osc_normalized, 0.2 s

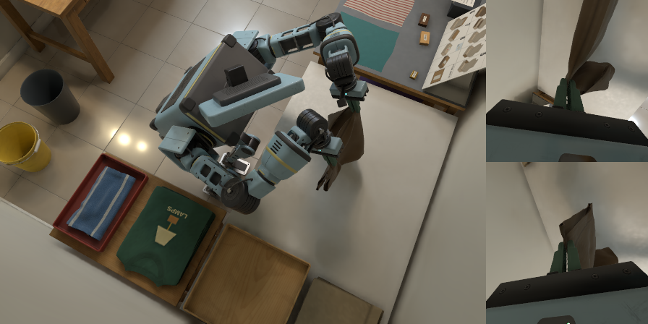R 558 -99 371, 47 0 -88, -88 -1 -47, 5. L 553 117 381, 47 0 -88, -88 -1 -47, 4. Base. Camera 556 -629 1543, -21 31 -93, 88 47 -4

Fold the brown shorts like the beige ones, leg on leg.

[0.002, 0.002, 0.004, 0.000, 0.000, 0.000, 1.00, 0.002, 0.000, 0.005, -0.001, -0.007, 0.000, 1.00, 0.000, 0.000, 0.000]
